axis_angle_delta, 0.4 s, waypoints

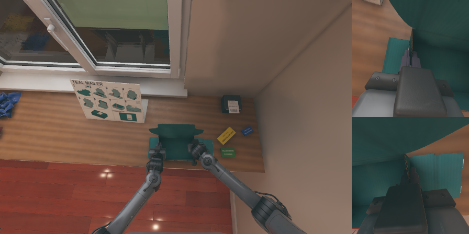R 399 -118 759, 38 2 -92, 3 -100 -1, 7. L 387 107 781, 68 2 -74, 0 -100 -3, 8. Base. Head 0 69. Camera 216 0 1720, 36 0 -93, 0 -100 0

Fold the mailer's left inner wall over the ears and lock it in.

right position: -0.1 -0.1 -0.5; rotation: -0.66 -0.75 -0.12 0.7; gripper: 0.1
left position: -0.1 0.6 -0.1; rotation: 0.95 0.31 -0.04 2.4; gripper: 0.0
base: 0.0 0.0 0.0
head: 0.1 0.0
